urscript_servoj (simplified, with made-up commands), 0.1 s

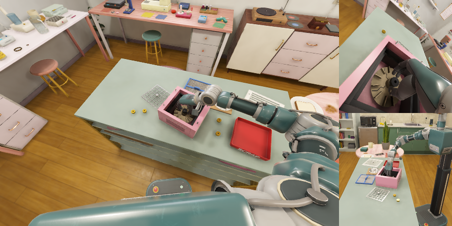R joints 50 56 -74 105 66 -42 -2, 501 -129 68, 0 0 -100, 65 76 0, 35, tips 15 22 124, 24 72 126, 7 71 125, -10 40 66, -21 39 59. Torso joints 760. Base. Head -5 58. Camera 122 -10 667, 53 -4 -85, -9 -100 0
servoj([0.8777, 0.9813, -1.2863, 1.8369, 1.1453, -0.7325, -0.0296])
rq_move(163)
set_thumb([0.015, 0.022, 0.124])
set_index([0.024, 0.072, 0.126])
set_middle([0.007, 0.071, 0.125])
set_ring([-0.010, 0.040, 0.066])
set_little([-0.021, 0.039, 0.059])
set_torso([0.760])
set_base([0.000, 0.000, 0.0000])
set_head([-0.0863, 1.0122])

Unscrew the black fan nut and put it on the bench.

servoj([0.6397, 0.9222, -1.0299, 1.9423, 0.7094, -0.9280, 0.4946])
rq_move(162)
set_base([0.000, 0.000, 0.0002])
set_head([-0.0840, 1.0094])
